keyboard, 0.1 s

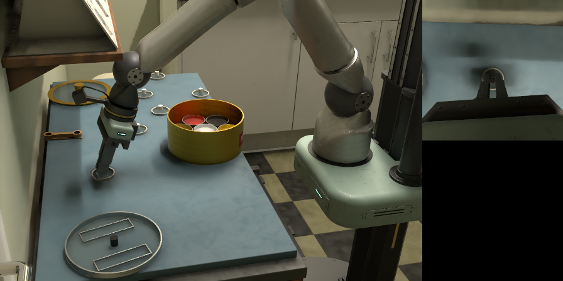R -223 591 963, -32 94 -12, -35 0 94, 11. Base. Camera 1452, 1 48 88, 100 -2 0

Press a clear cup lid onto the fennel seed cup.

> x11
